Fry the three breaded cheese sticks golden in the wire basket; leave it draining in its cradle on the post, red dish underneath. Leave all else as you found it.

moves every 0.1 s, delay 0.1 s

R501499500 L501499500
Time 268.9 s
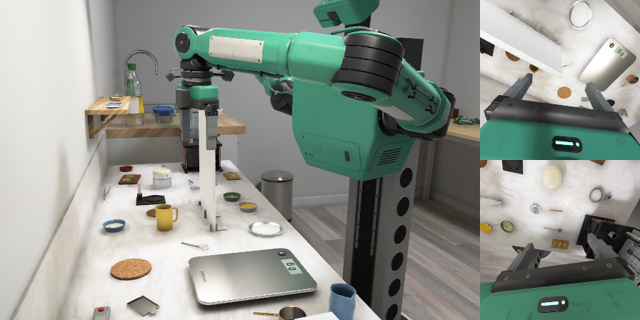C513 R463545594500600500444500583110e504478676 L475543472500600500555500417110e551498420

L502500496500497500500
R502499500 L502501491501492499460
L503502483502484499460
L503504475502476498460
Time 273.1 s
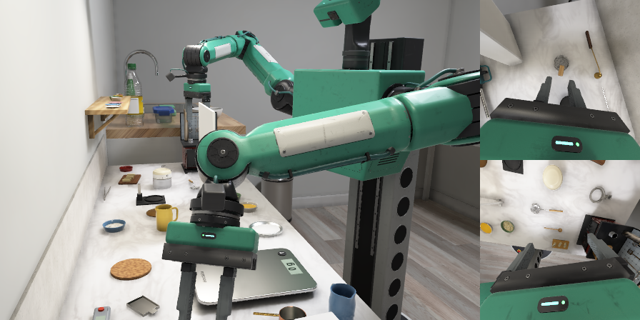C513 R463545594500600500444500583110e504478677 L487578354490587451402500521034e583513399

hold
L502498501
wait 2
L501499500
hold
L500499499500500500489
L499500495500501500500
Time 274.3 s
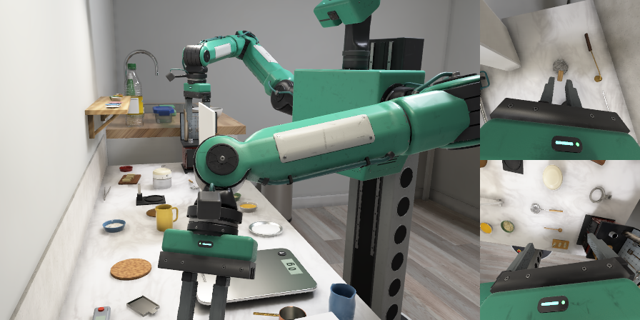C513 R463545594500600500444500583110e504478677 L486580350489587452403500523023e581514399

L499515492
L499511494
L500508496
L500503498
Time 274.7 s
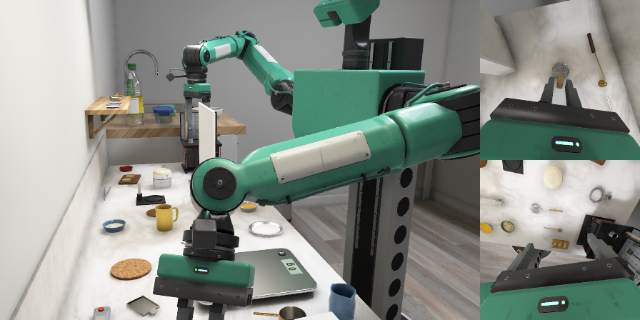C513 R463545594500600500444500583110e504478677 L485586347489587452403500523023e579518400

hold
hold
L501499500500500500495
L501499500
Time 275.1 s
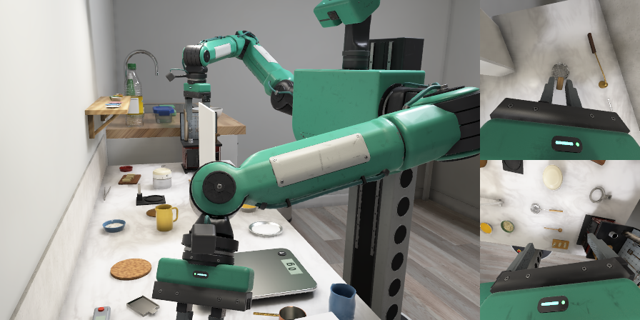C513 R463545594500600500444500583110e504478677 L485587346489587451403500523023e578518400

L501499501500500501495
L501499501
L501499500500500500496
hold
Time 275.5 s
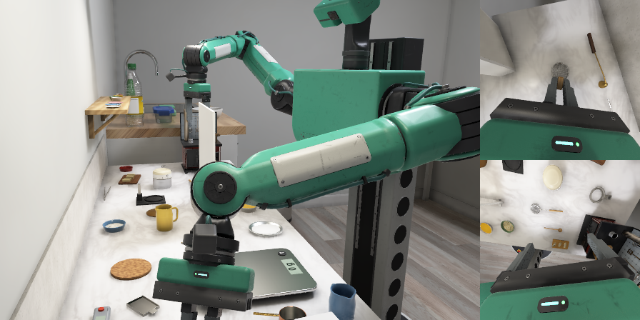C513 R463545594500600500444500583110e504478677 L485587346488587451403500523012e579518400

hold
hold
L502491505500500500497
L504483510500501500500
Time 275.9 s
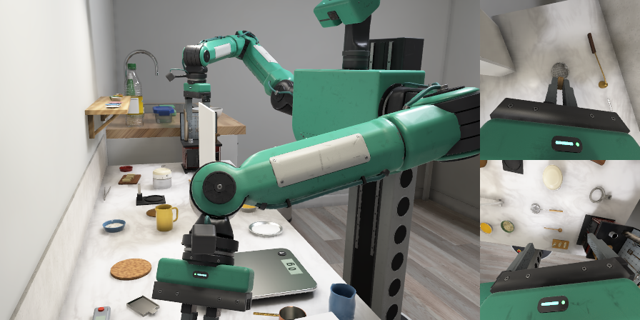C513 R463545594500600500444500583110e504478677 L485587346489587452403500523011e578518400

L507473518500502500500
L510468526500504500500
L513467536500509500500
L516471544500515500500e532482493
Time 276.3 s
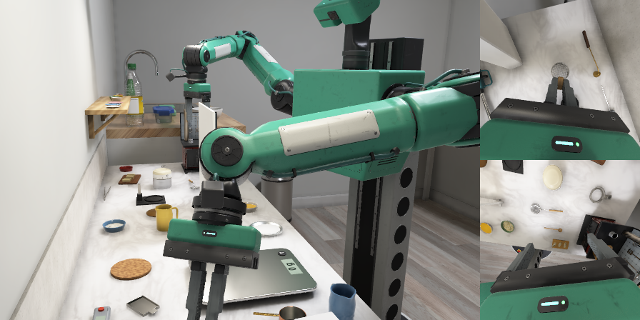C513 R463545594500600500444500583110e504478677 L487575355486587452404500527011e584513399

L519477549500519500500e535485493
L519482551500521500500
L519484552500522500500
L519485554500522500500
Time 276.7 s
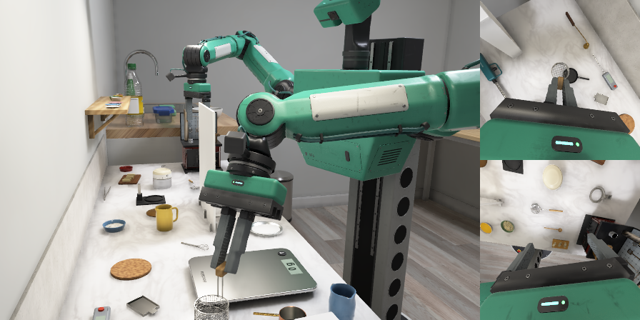C513 R463545594500600500444500583110e504478677 L494566376473586457415500553011e599507396

L518485555500522500500
L516486556500522500500e520495499
L515488556501522500500e516494500
L514489557501523499500
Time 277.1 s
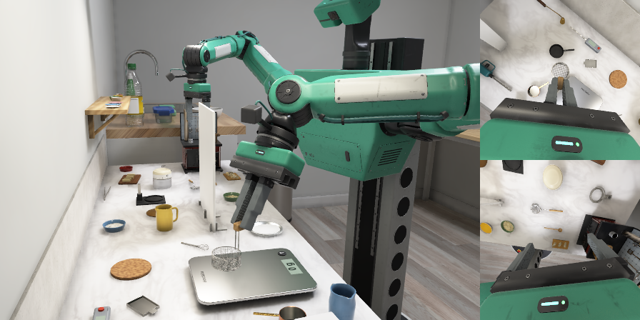C513 R463545594500600500444500583110e504478676 L500560400461586467436500577011e610505396

L512490559501523499500
L510492559500522500500
L509494560500522500500
L508494560501522499500e491492502
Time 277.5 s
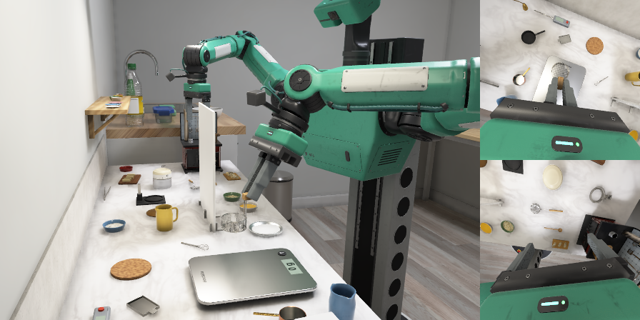C513 R463545594500600500444500583110e504478676 L503556424452586481464500593011e614504396

L507495561501521499500e485491503
L506496560500521499500e480491504
L506497560500521499500e476491505
L506496561501521499500e473491506
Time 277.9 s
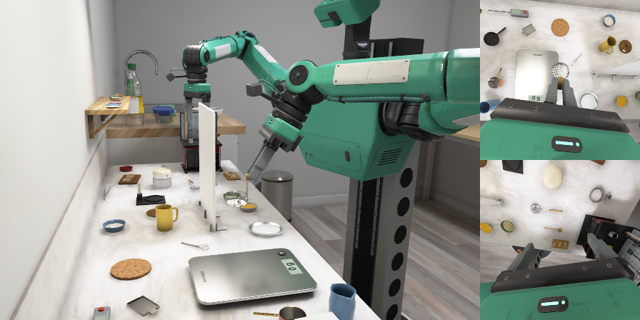C513 R463545594500600500444500583110e504478676 L504554450450587496494501600011e608500397

L506496560501521500500e471491508
L507497560500522500500e468491510
L507496559500521499500e465491511
L506497560500521499500e461491514
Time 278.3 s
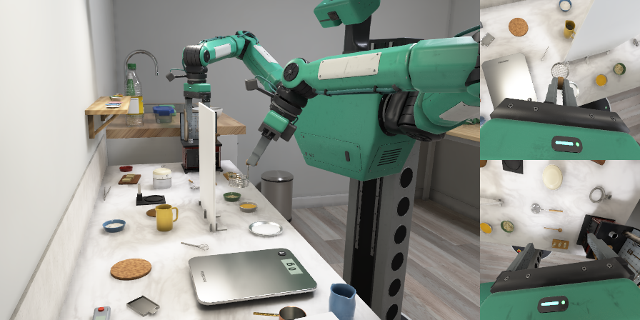C513 R463545594500600500444500583110e504478676 L506553475452587512525501597011e596496400

L505499560500521500500e458492517
L505502559501521500500e457495520
L504505558501520500500e455498523
L503508558500520500500e452501527
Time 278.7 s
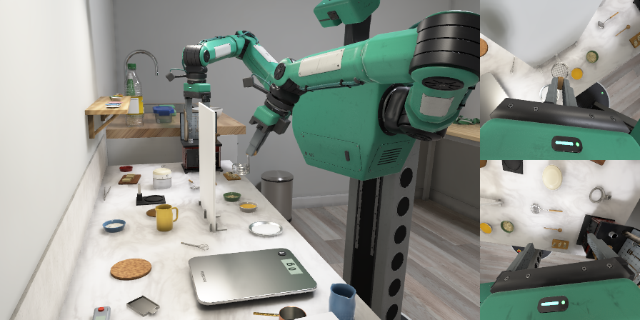C513 R463545594500600500444500583110e504478676 L506553501458587526553500585011e578492406

L501510558500520500500e451504530
L500512557501519500500e453507532
L499516556501518500500e454511534
L498519554501518500500e456515537
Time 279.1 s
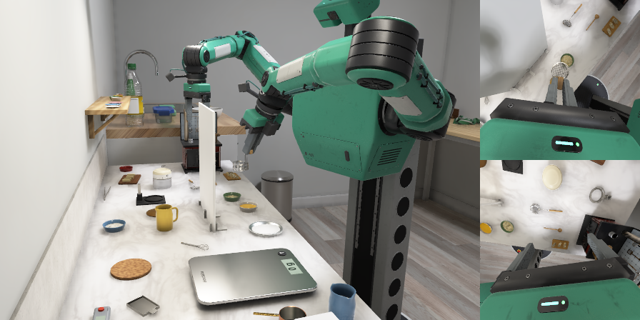C513 R463545594500600500444500583110e504478676 L505558526468587536575500566011e556493418

L496521552500518500500
L494523551501517500500
L493526550501516501500
L493528548501515501500
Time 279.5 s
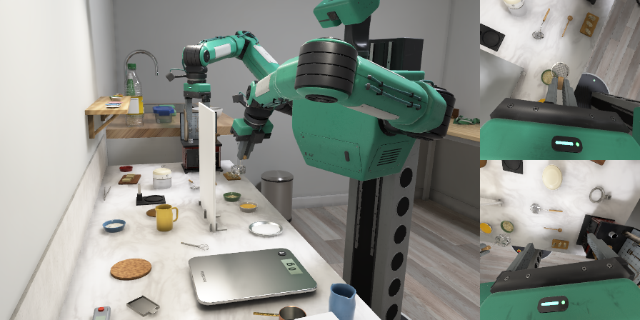C513 R463545594500600500444500583110e504478676 L501568548478587544589499545011e537500434

L493526544501514501500e473524540
L493523538501512500500e479521535
L494517528501509501500
L497512519500506501500
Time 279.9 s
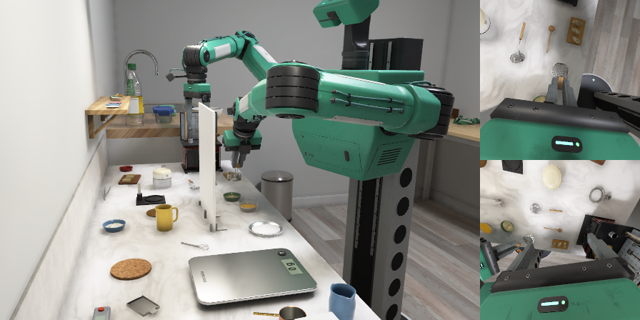C513 R463545594500600500444500583110e504478676 L497578566487587548596499527011e525510449

L500505509500503500500
hold
L501499499
hold
